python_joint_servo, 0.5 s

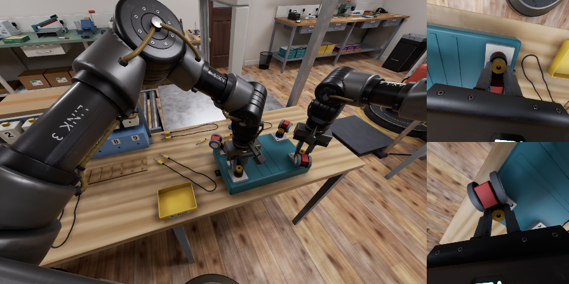R joints 102 23 -116 73 -73 17 153, 621 -261 109, 0 0 -100, 23 97 0, 24. L joints 115 -10 -130 88 -46 25 -147, 512 -18 110, 0 0 -100, -38 92 0, 24. Torso joints 702. Base. Camera 131 13 601, 70 11 -70, 16 -99 0
right.servo_j([1.782, 0.406, -2.026, 1.279, -1.270, 0.290, 2.675])
right.gripper.move(0.024)
left.servo_j([1.999, -0.182, -2.271, 1.541, -0.799, 0.442, -2.574])
left.gripper.move(0.024)
torso.move(0.702)
base.move(0.000, 0.000, 0.000)

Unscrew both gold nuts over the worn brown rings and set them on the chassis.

right.servo_j([1.859, 0.378, -2.217, 1.313, -1.112, 0.390, 1.658])
right.gripper.move(0.000)
left.servo_j([1.898, -0.110, -2.082, 1.539, -1.031, 0.342, -1.586])
left.gripper.move(0.000)
torso.move(0.703)
